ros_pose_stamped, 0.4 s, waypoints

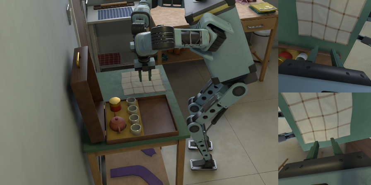R 447 13 105, 0 0 -100, 98 22 0, 40. L 400 218 105, 0 0 -100, -98 -21 1, 40. Base. Camera 259 1519 998, 11 -79 -60, -99 -10 -6
right_pose: {position: {x: 0.4468, y: 0.0128, z: 0.1051}, orientation: {x: -0.626, y: -0.780, z: 0.002, w: 0.001}}
right_gripper: {position: 0.0398}
left_pose: {position: {x: 0.4001, y: 0.2180, z: 0.1047}, orientation: {x: 0.777, y: -0.630, z: -0.001, w: 0.003}}
left_gripper: {position: 0.0403}
base: {forward: 0.0000, left: 0.0000, turn_left: 0.000}

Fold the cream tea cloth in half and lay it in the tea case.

right_pose: {position: {x: 0.4473, y: 0.0141, z: 0.1045}, orientation: {x: -0.624, y: -0.782, z: 0.004, w: -0.001}}
left_pose: {position: {x: 0.3998, y: 0.2189, z: 0.1037}, orientation: {x: 0.777, y: -0.630, z: 0.001, w: 0.004}}
base: {forward: -0.0048, left: -0.0064, turn_left: -0.035}
